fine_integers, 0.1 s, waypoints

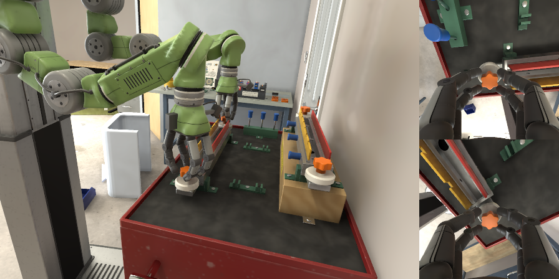R 486 -282 1037, -1 0 -100, 78 -63 -1, 26, tips 18 -21 147, 18 21 147, -18 21 146, -18 -21 147. L 546 145 1037, 0 0 -100, -27 -96 0, 26, tips 18 21 147, 18 -21 146, -18 -21 147, -18 21 147. Base. Camera 583 -791 1315, -9 92 -37, 99 12 5
48626,-28154,103677,-28305,-13494,93,2601,1843,-2055,14692,1842,2146,14698,-1842,2114,14631,-1842,-2110,14661,54557,14453,103675,31085,-4224,-18,2619,1825,2124,14665,1842,-2095,14640,-1842,-2097,14688,-1842,2140,14668,0,0,0

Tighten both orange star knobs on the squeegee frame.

48636,-28240,103677,-22548,-21806,137,2562,1838,-2052,14696,1842,2105,14706,-1842,2097,14636,-1842,-2167,14668,54596,14448,103730,30714,6394,-9,2636,1790,2210,14710,1842,-2077,14642,-1842,-2083,14693,-1842,2173,14711,15,-41,-1
